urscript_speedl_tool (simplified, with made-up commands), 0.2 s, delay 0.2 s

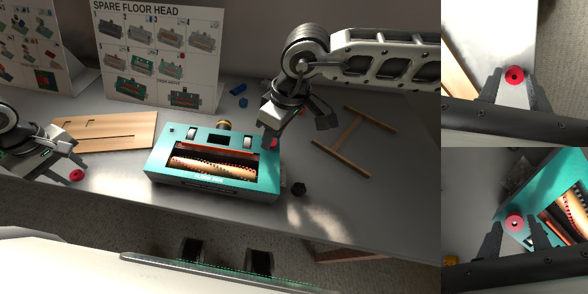R 126 341 266, 0 100 0, -69 0 -73, 40. L -377 405 208, 0 100 0, -45 0 -89, 40. Base. Head 9 55. Camera 428, 0 81 58, 100 0 0

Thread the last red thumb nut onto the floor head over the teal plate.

right: speedl(in_tool([0.001, 0.001, 0.007, 0.00, 0.00, -0.16]), a=5)
right: rq_move(162)
left: speedl(in_tool([0.000, 0.000, 0.005, 0.00, 0.00, 0.00]), a=5)
left: rq_move(161)
set_base([0.000, 0.000, 0.00])
set_head([0.00, 0.00])
